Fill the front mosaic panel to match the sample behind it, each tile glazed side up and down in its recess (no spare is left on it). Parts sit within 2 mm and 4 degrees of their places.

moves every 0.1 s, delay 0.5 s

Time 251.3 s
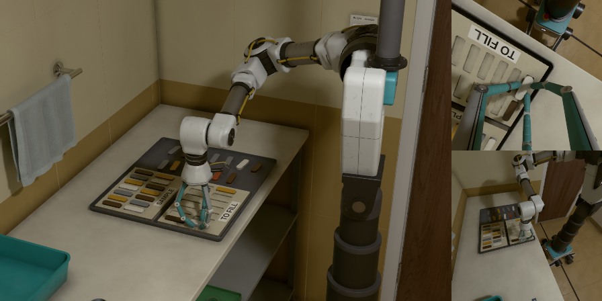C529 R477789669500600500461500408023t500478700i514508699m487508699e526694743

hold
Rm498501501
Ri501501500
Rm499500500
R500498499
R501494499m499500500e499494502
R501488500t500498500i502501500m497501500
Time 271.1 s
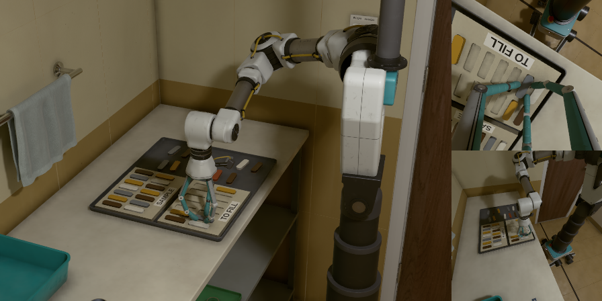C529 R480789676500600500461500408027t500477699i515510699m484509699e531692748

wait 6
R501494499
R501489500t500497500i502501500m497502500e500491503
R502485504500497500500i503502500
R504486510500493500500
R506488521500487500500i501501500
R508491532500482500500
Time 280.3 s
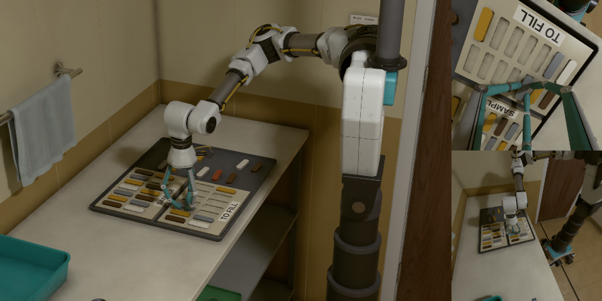C529 R466789691500600500460500408021t500480699i513507698m487507698e530686749

hold
Ri504502500m497502500
Rt500501500i504502501m496502501
Rm496502501
Ri502501501m497501501
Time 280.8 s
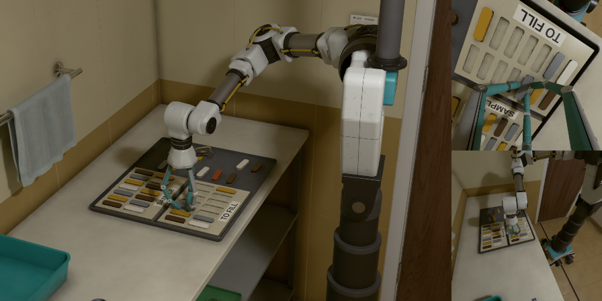C529 R466790691500600500460500408025t500477699i515508698m486509698e530686749

hold
Rt500499500i501501500
hold
R501498498i501501500
R501493499
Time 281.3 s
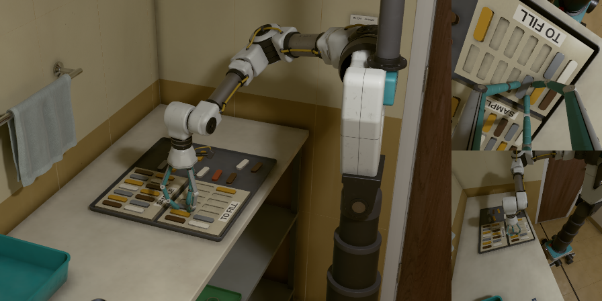C529 R466790691500600500460500408031t500477699i519511699m482511699e530686749

R501488500500499500500t500498500i502501500m498502500
R503485504500496500500i502501500
R507486508500491500500m498501500
R514488516500483500500
R521491523500475500500m499500500
R527494531500467500500
R531496536500462500500
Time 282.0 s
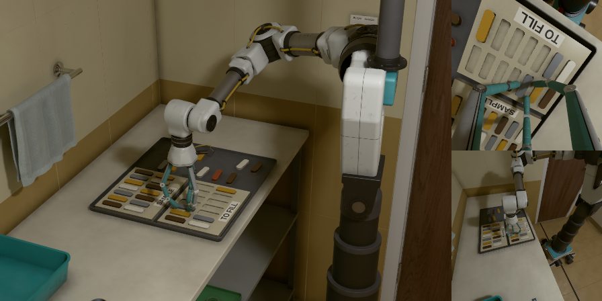C529 R467787691500600500461500408036t500476699i521512699m479512699e531685750

R534497540500457500500e540485525
R536498543501455500500
R536499543501454500500
R536499542501454499500
R534499540500456499500
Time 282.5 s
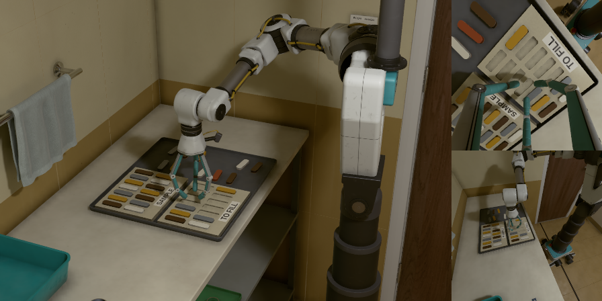C529 R474783701500600500494500400038t500475699i522513699m478513699e538681757

R532498538500459500500
R529499534500463500500
R525499529501468500500
R519501523501474500500
R515503517500480500500
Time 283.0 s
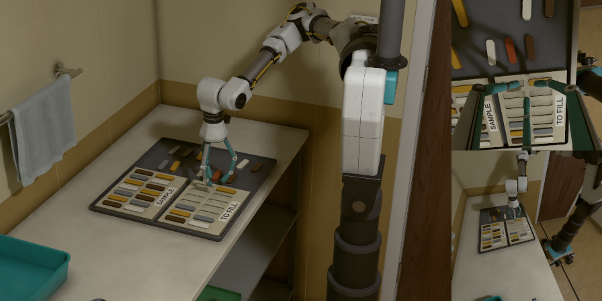C529 R489783720500600500558500419038t500475699i522513699m478513699e557675767

R511505511500486500500
R507507507500492500500
R504508502e500499500
R502507500
R500504499
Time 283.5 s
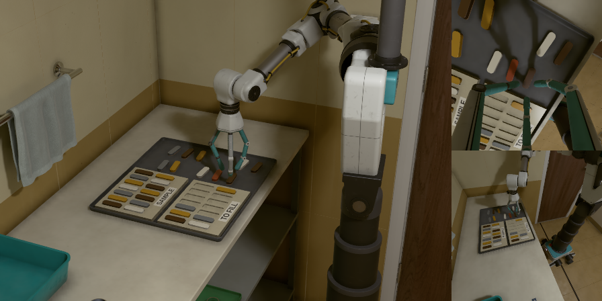C529 R500783734500600500590500457038t500475699i522513699m478513699e574672772

hold
hold
hold
R501505499
R500511499t500502500i498499500m502499500
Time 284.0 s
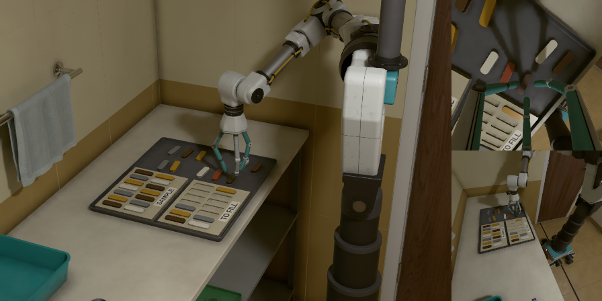C529 R503787737500600500594500466038t500475699i522513699m478513699e577672773

R500515499i496498499m504498499
R500513499t500507499i491495498m509495498
R501508499501500500500t500501500i499500500m501500500
Rt500504499i496498499m504497499
Rt500499501i504502502m497501502
Rt500498501i500500501m500500501
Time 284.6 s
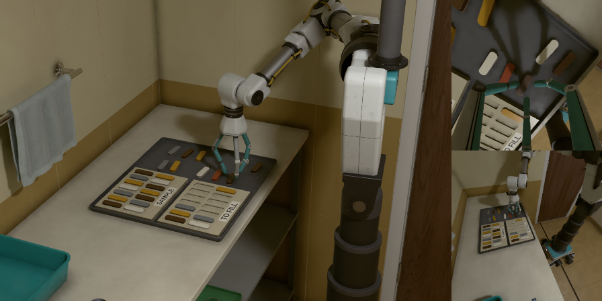C529 R503789737500600500594500466038t500475699i522512699m478513699e576673772

Rt500499501i501500501m499501501
Rt500503499i496497499m504498499
Rt500506498i493496498m507496498
hold
Rt500506498i493496498m506496498
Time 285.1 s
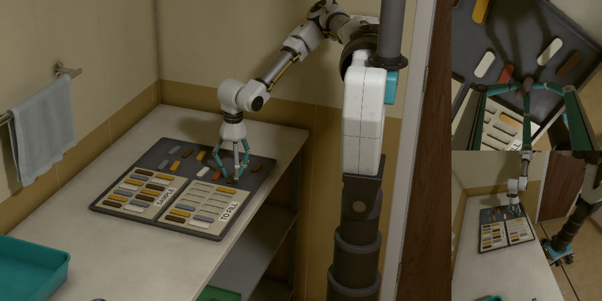C529 R502793737500600501594500466027t500479699i517510699m484510699e574674772

Rt500506499m504496499
Ri496496499
Ri497495499m503495499
hold
R501498498
R501492499
R500485498
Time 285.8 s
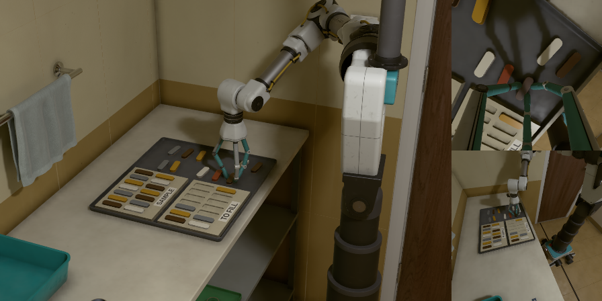C529 R502793737500600500594500466021t500481699i512509698m487509698e574674772

R498479495500504500500
R497478489500509500500t500507498i498495499m502495499
R493481479500518500500
R490485470500525499500
R487490461500533499500
R485494455500538500500e468505492
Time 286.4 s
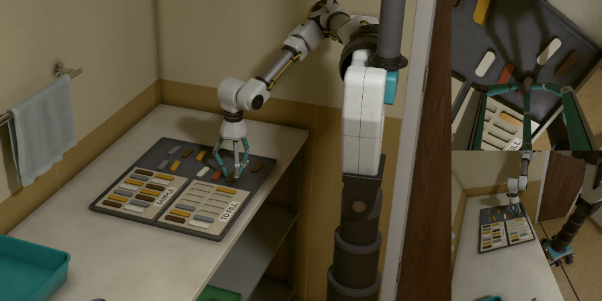C529 R502791737500600500594500466021t500480699i512508698m487508698e575674772

R483497451500542500500
R482498448500545500500i499495499
R482498447500546500500
R482499447500546500500
R483499450500544501500
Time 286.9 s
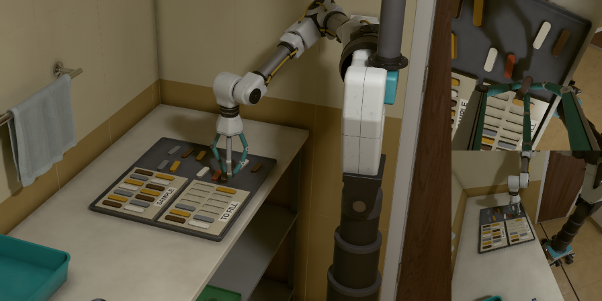C529 R499784728500600500581500441021t500480699i513508698m487508698e570673771

R484499453500541501500e467514481
R486499458500536501500i500495499m501494499e471511482
R488499464499532500500
R490501470499526500500
R493503477500520500500
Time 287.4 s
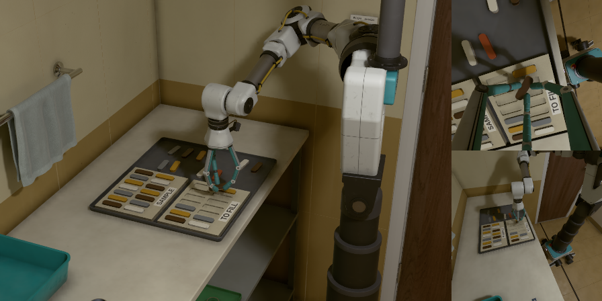C529 R492783708501600500533500406021t500480699i513508698m487508698e553678765

R496505484500513500500
R498507490500508500500
R499507495
R500507498
R500505499
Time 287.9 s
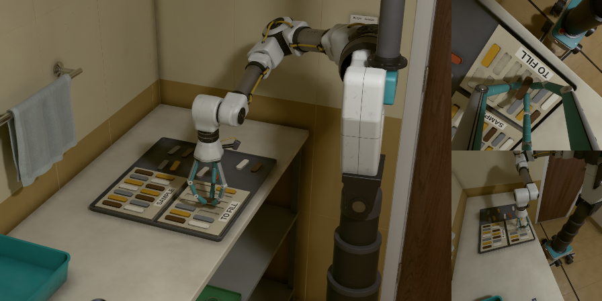C529 R485783688500600500473500404021t500480699i513508698m487508698e539684757

hold
R501500499
hold
hold
R501501499
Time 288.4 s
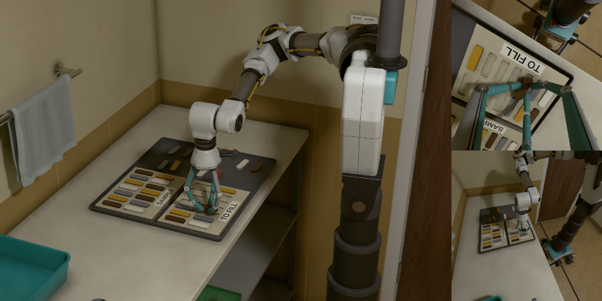C529 R483786684500600500461500408021t500480699i513508698m487508698e536687754

R501503498500501501500
R501504498
R501504498
hold
Rt500505499i499496499m501496499
Rt500502500i500499500m500499500
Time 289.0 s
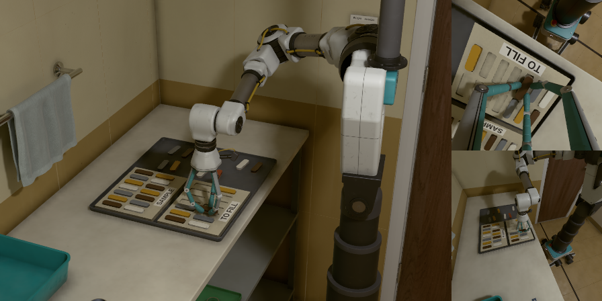C529 R483788684500600500461500408021t500480699i513508698m487508698e536688753

Rt500499500i501500500m499500500
Rt500499500i502501500m499501500
Rt500498500i502501500m498501500
Ri503501500m497501500
hold
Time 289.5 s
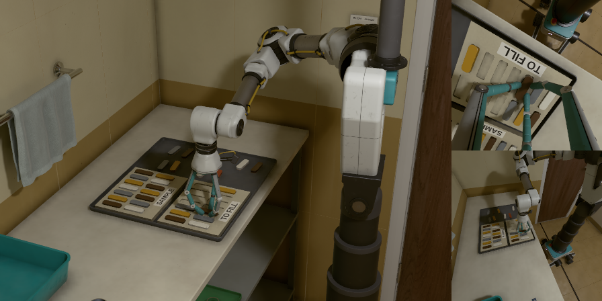C529 R483789684500600500460500408021t500480699i513508698m487508698e537689753

Ri503502500m497502500
Ri503502501m497502501
Ri503502501m497502501
hold
hold
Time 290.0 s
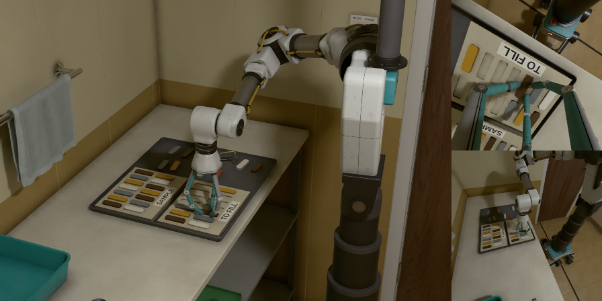C529 R484789684499600500460499408027t500477700i516509699m484509699e537689753

R501494499
R501489500501499500500t500498500i503502500m497501500
R500485504501496500500i503502500m497502500
R500485511501492499500t500498500
R499488522500485499500m499501500
R499492532500477500500
R498494543500470500500e523481519
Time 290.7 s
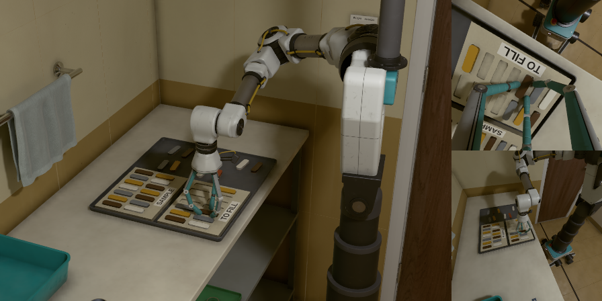C529 R484789684499600500460499408033t500477700i519511699m481511700e537689753

R498496550500465500500e524481518
R497497556500461500500e527482518
R497499559500459500500e527485516
R497499560500458500500
R497499559501458500500
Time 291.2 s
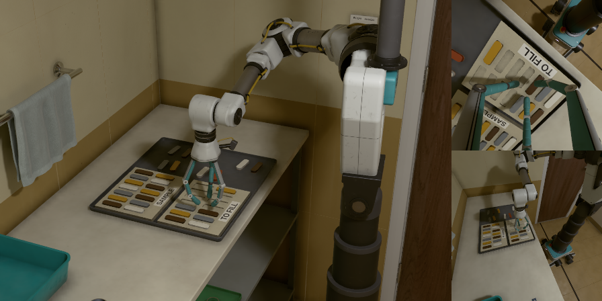C529 R483784692500600500481500402039t500475700i522513699m478513700e540684757

R497498556501459500500
R498498552501462500500
R498498547500466500500
R499499541500471500500
R499501533500476500500
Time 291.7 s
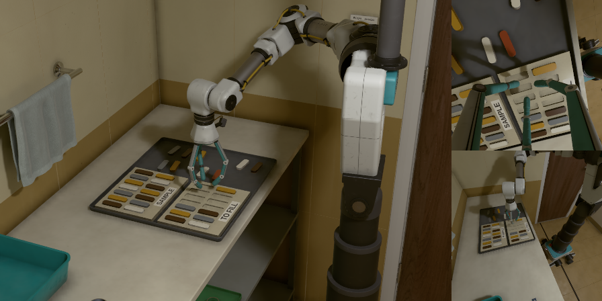C529 R481783718500600500539500408039t500474700i522513699m478513700e551677765

R499502524501481501500e505497502
R499505515501487501500
R500506509501493500500
R500507504500497500500
R500507501
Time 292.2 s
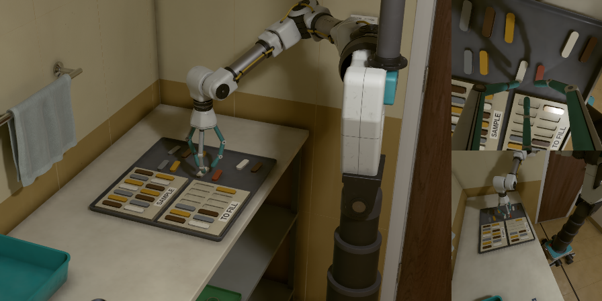C529 R480783740500600499580499440039t500474700i522513699m478513700e559674768

R501505499
hold
hold
hold
R501505499
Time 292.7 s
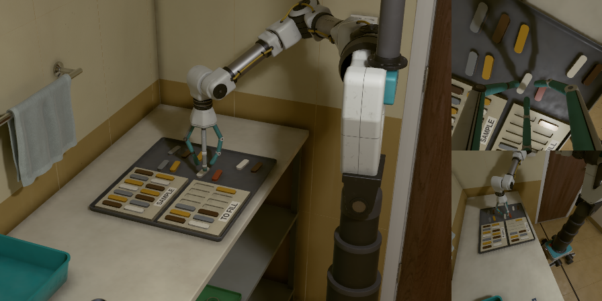C529 R479786746500600500589500454039t500474700i522513699m478513700e560673768

R501511499t500503500i498499500m502498500
R501514498t500503499i496498499m504498499
R501512498t500507498i491495497m509495497
R501507499t500501500i499500500m501500500
R501503499501500500500t500504499i497498499m504498499
Rt500505499i496497499m504497499
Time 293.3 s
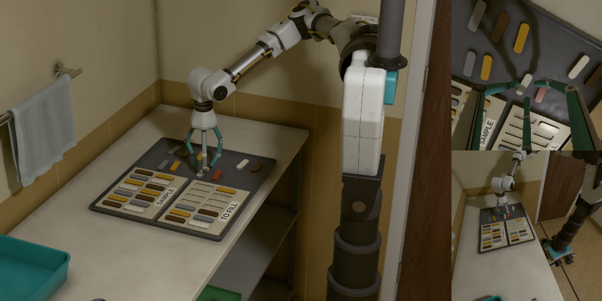C529 R480788746500600500589500454039t500474700i522513699m478513700e559674768

Rt500506498i494496498m506496498
R501499499t500505499i495497499
Rt500506499
hold
Ri498496499m503496499
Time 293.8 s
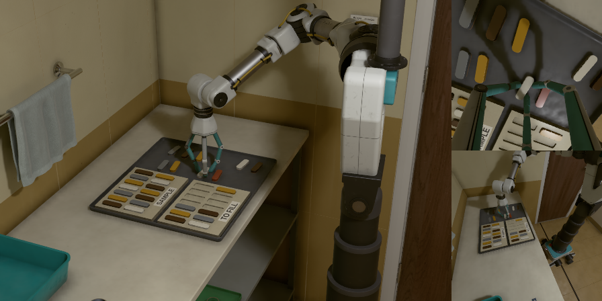C529 R480793746500600500589500454028t500479699i517510698m483510698e558676768

Rt500506499
hold
Ri496497499m504496499
R501498499
R501492499
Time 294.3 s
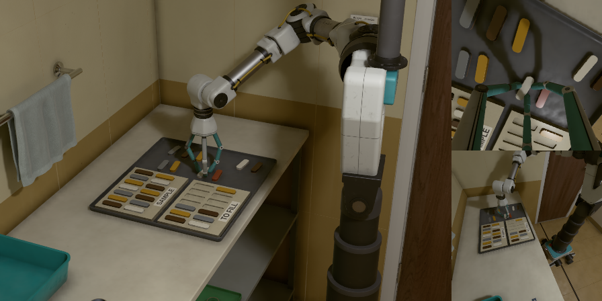C529 R480793746500600500589500454023t500481698i514509698m486509698e558676767

R501485498
R499479495500504500500
R498478489500508500500
R496480481500516500500
R494485473500523500500e490496497
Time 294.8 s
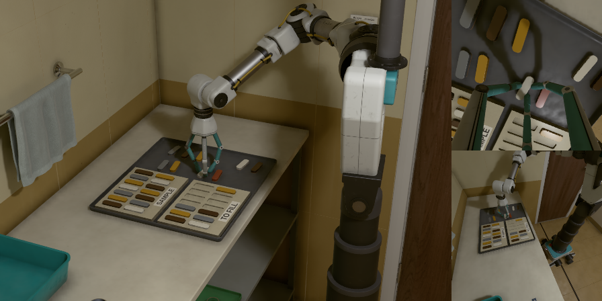C529 R480793746500600500589500454022t500481699i513509698m487509698e558676767

R493490465500530500500e486499495
R492494460500535500500e482502493
R491496456500539500500e480506491
R490498453500541500500e477508489
R490499452500542500500e477509488
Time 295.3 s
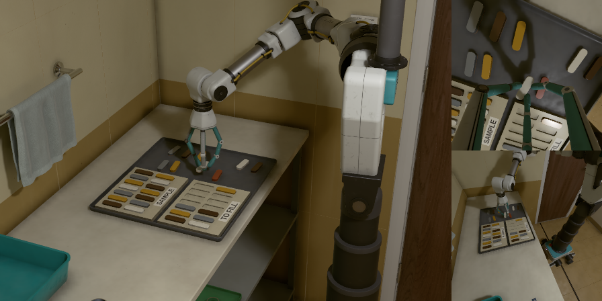C529 R479786743500600500584500446022t500481699i513509698m487509698e559674768

R491499453500542500500i498495499e476508487
R491498456500540500500
R492498459500537500500
R493499462500533501500i496497499
R494499467500529501500
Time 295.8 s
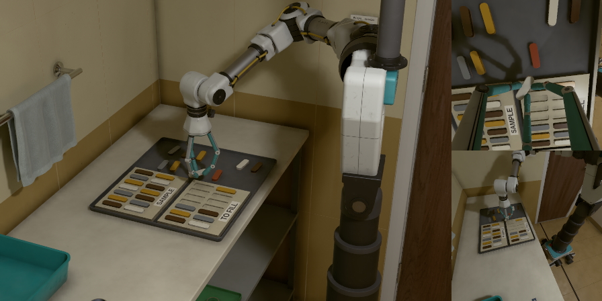C529 R475783726500600500545500411022t500481699i513509698m487509698e551675765

R495501473500524500500
R496503479499519500500
R497506485499513500500
R499507492
R500507496500503500500
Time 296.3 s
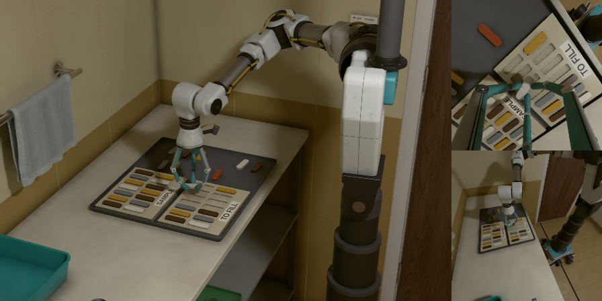C529 R471783707500600500488500401022t500481699i513509698m487509698e540679758

R501507498
R501505498
R501502499
hold
hold
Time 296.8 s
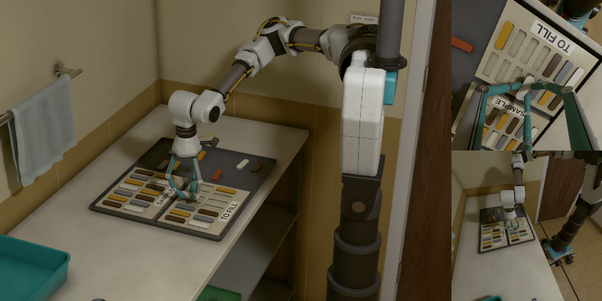C529 R469785699500600500462500408021t500481699i513509698m487509698e536683755

R501501500i498496499
R502503500
R502504500
R501503499500499501500
R501502499
Rt500504499i498497499m503497499
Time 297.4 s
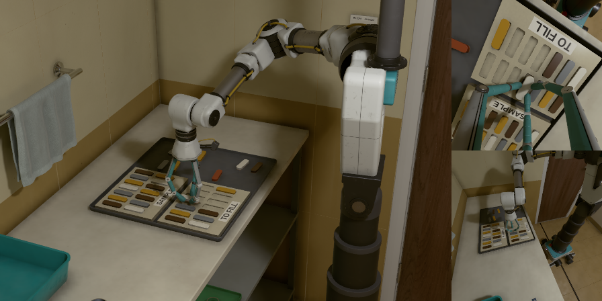C529 R469787699500600500461500408021t500481699i513509698m487509698e535684754

Rt500501500i499499500m501499500
Rt500499500i501500500m499500500
Rt500499500i501501500m499501500
Rt500498500i502501500m498501500
Ri502501500m498501500
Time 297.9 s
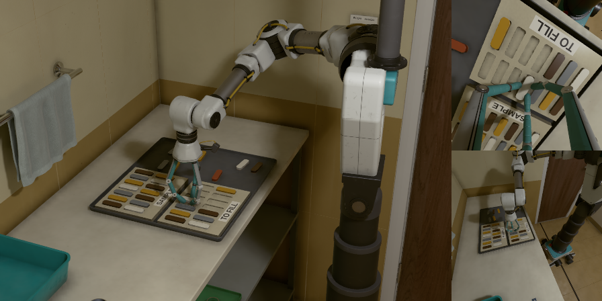C529 R469789699500600500461500408021t500481699i513509698m487509698e536685754

hold
Ri503501501m497501501
Ri504501501m497501501
Rt500499500m496501501
hold
Ri501500500
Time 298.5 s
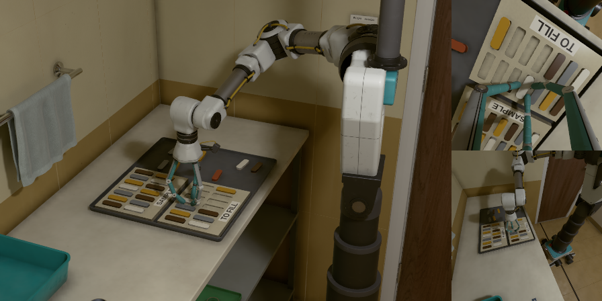C529 R470789699500600500462499408025t500478699i514510698m485510698e536685754

Ri501500500
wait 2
R501494499
R501488500t500497500i503501500m497501500
R501485505501496500500
R502485513501491500500e506488507
R503488527501482500500e513485512
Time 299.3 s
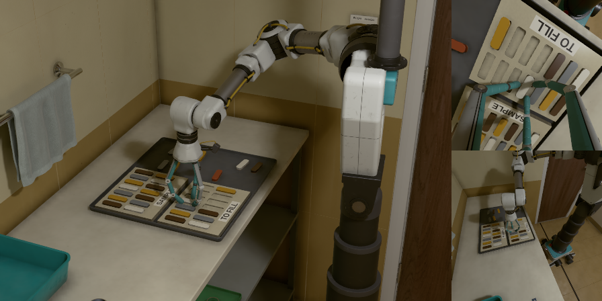C529 R470789699500600500462499408033t500477699i520511699m481512699e536685754

R505491539500475500500
R507494551500467500500
R508496560500461499500
R508497566500457499500
R508498570500454500500e528489515
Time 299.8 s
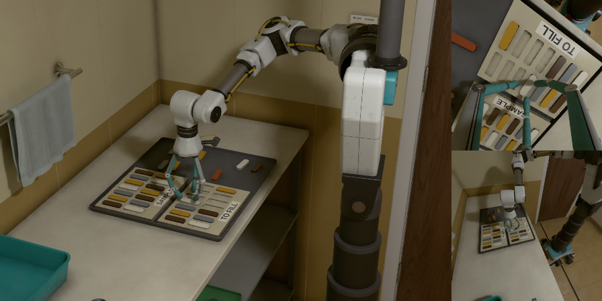C529 R470785702500600500468500405039t500474699i522513699m478513699e537682756

R509499571500453500500e529488514
R508498570501453501500
R508498567501455500500
R507498562501458500500
R506498555501463500500
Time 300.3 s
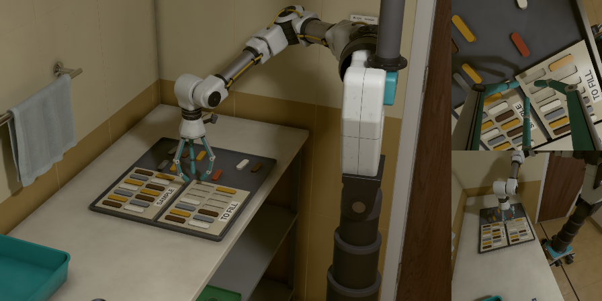C529 R472783727500600500522500402039t500474699i522513699m478513699e548677763

R506498548501467500500
R505500539500473500500
R504502530500479500500e501500500
R503505519500486500500e498500499
R502506511501492501500
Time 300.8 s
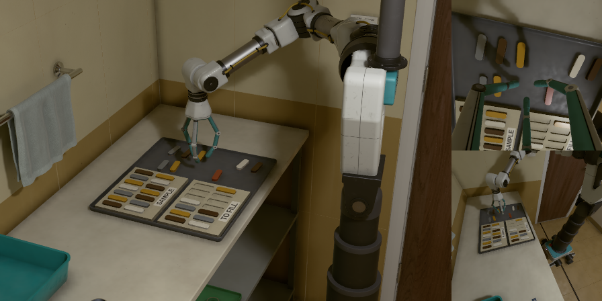C529 R475783757500600500578500438039t500474699i522513699m478513699e559673768

R501507504501496501500
R501507501
R501505499
hold
hold
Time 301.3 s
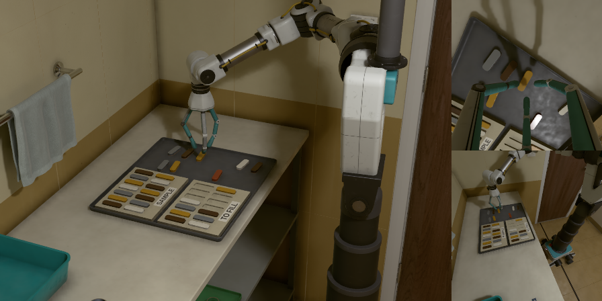C529 R477784772500600499594499467039t500474699i522513699m478513699e561673769

hold
R501505499
R501510499t500502500i498499500m502499500
R501514499i497499500m503499500
R501512498t500506499i492496498m508496498
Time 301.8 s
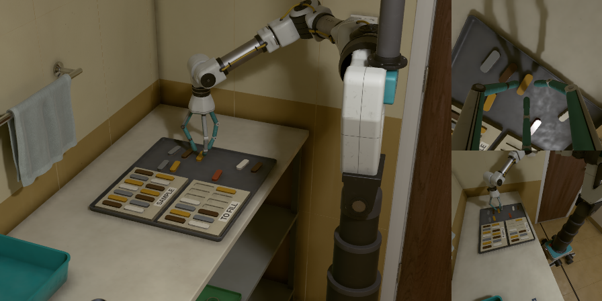C529 R477787773500600500595500470039t500474699i522513699m478513699e561674769

R501508498t500500501i500501500m500500501
Rt500504499i496497499m504497499
Rt500500501i502501501m498501501
Rt500502501i500500501m501499501
Rt500503501i498499501m502498501
Rt500504500
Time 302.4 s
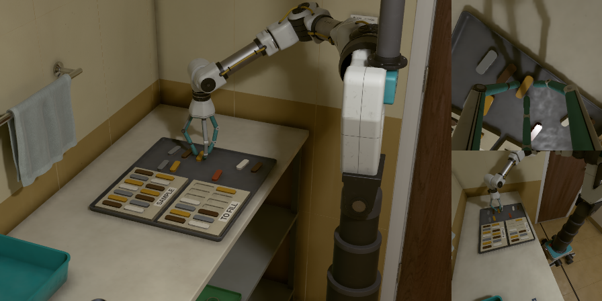C529 R477792773500600500595500470033t500477699i519511699m481511699e559676768

Rt500502499i499499499m502498499
Rt500506498i494496498m507495498
Rt500507497i492495497m509494497
hold
Rt500508498i495495498
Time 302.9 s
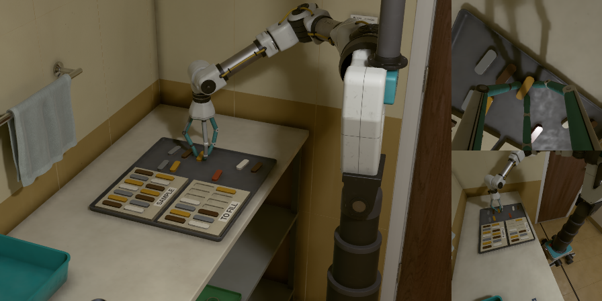C529 R477792773499600500595501470028t500480700i518511699m483511700e559676768

Rt500507499i497495499m505495499
hold
hold
hold
R501492499t500507498i497494498m504494498
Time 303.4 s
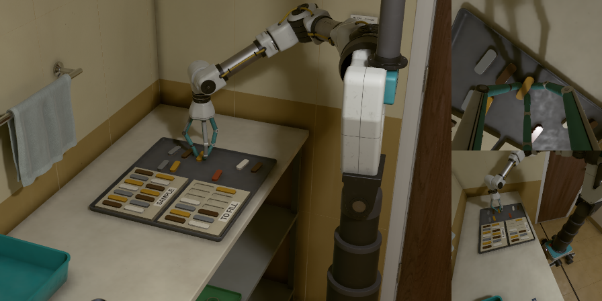C529 R477793773500600500595500470022t500481699i513509698m487509699e559676768

R501485498
R501478493500503500500
R502477485500508500500
R504480473500515500500
R505485462500522500500i498495499m502494498
R506490450500528499500e499496500
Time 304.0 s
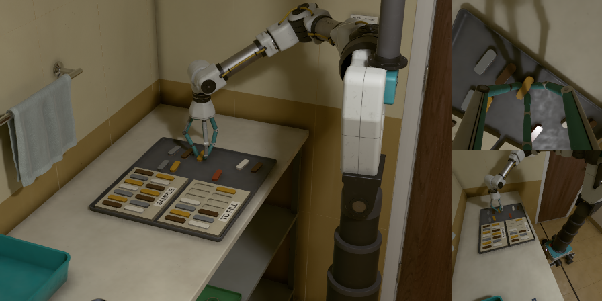C529 R477792773500600500595500470022t500481699i514509698m487509699e559676768

R507494442500533499500e496499499
R508496435500537500500e493502498
R508498430500541500500e491504497
R509498427500542500500
R509499426499543500500
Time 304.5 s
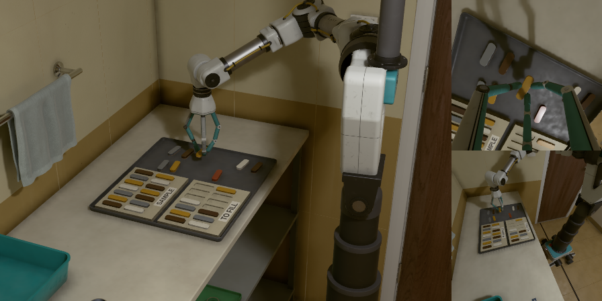C529 R478784764499600500588501452022t500481699i514508698m487509699e563673769

R509500428499542500500
R509500430499541500500
R507499435500539500500
R507499440500536500500t500508498i498494499m501494499e477511488
R506499448499531500500
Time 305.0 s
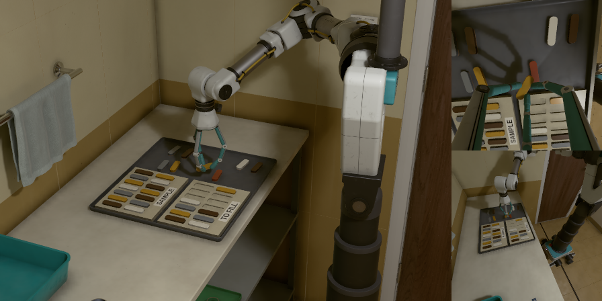C529 R481783735500600501547501412022t500481699i514509698m487509699e560674768

R506499455499527500500
R505500464499521500500
R504503471500516500500
R503505481500511500500
R502507488500507500500
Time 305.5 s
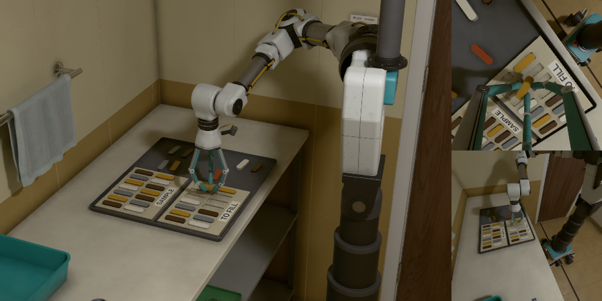C529 R485783706500600501489501401022t500481699i514508699m487509699e550679764

R501508494
R501508497
hold
hold
hold
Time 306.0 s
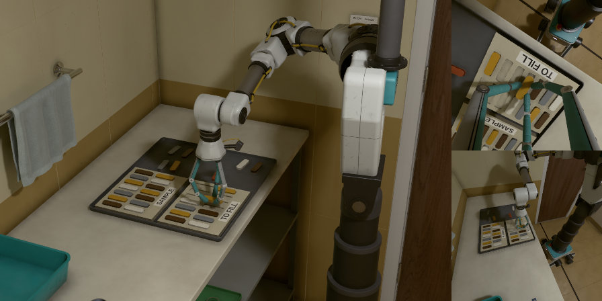C529 R487785692500600500462500407022t500481700i514508699m486508699e543684759

R501501499
R501503499500501500500
R501505499
R500504499
R500503499
Rt500506498i499496499m501496499
